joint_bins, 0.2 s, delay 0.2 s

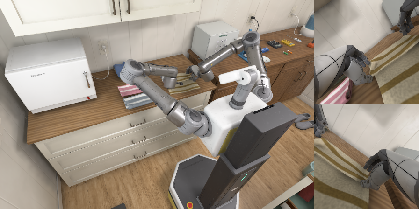R joints 110 53 -108 124 -148 74 -63, 635 -131 490, 47 -2 -88, 88 -4 47, 38, tips 14 23 134, 25 77 135, 6 78 135, -11 78 131. L joints 106 55 -102 122 -153 59 -75, 644 78 494, 45 -12 -89, -85 23 -47, 37, tips 14 -24 134, 25 -77 136, 7 -78 135, -11 -78 131. Torso joints 539. Base. Camera -358 633 1375, 63 -31 -71, -42 -91 3

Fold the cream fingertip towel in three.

135 133 130 128 141 123 121 93 128 128 128 128 128 128 128 128 128 128 128 128 136 130 129 126 143 126 123 91 128 128 128 128 128 128 128 128 128 128 128 128 128 128 128 128
